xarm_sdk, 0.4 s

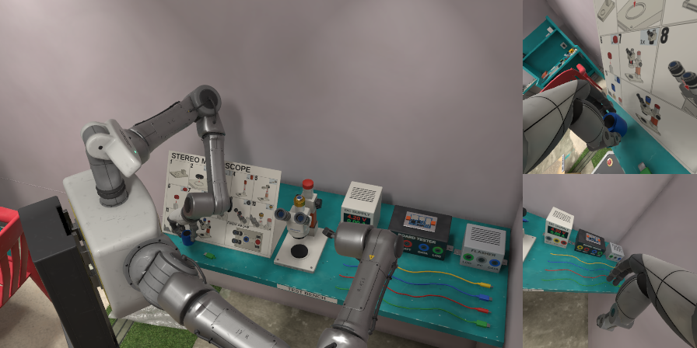R 583 -359 289, -1 0 -100, 99 17 -1, 69, tips 12 8 134, 26 94 136, 7 94 135, -11 44 71. L 285 261 64, 0 1 -100, 40 -92 0, 34, tips 14 -22 134, 25 -72 136, 6 -73 136, -11 -45 61. Base. Camera -55 -1056 1362, 34 70 -62, 87 -48 -7
right.set_servo_cartesian([583.4, -359.0, 289.1, -179.6, -0.3, 99.7])
right.set_gripper_position(568)
right.move_thumb(11.7, 8.3, 133.9)
right.move_index(25.7, 93.6, 135.6)
right.move_middle(6.7, 94.0, 135.5)
right.move_ring(-11.0, 43.6, 71.3)
left.set_servo_cartesian([285.0, 261.5, 64.0, -179.8, -0.2, 23.5])
left.set_gripper_position(281)
left.move_thumb(13.9, -21.9, 134.0)
left.move_index(25.4, -72.2, 135.6)
left.move_middle(6.2, -72.6, 135.8)
left.move_ring(-10.6, -45.3, 60.8)
base.move(0.0, 0.0, 0.0)

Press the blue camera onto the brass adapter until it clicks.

right.set_servo_cartesian([583.8, -359.8, 288.6, -179.6, -0.4, 99.7])
right.set_gripper_position(569)
right.move_thumb(11.5, 8.6, 133.9)
right.move_index(25.7, 93.5, 135.6)
right.move_middle(6.7, 93.9, 135.5)
right.move_ring(-11.0, 43.6, 71.4)
left.set_servo_cartesian([344.6, 217.8, 115.0, -179.1, -0.3, 16.9])
left.set_gripper_position(161)
left.move_thumb(15.9, -51.9, 126.0)
left.move_index(23.2, -57.3, 130.6)
left.move_middle(6.1, -57.5, 129.8)
left.move_ring(-10.6, -46.8, 60.4)
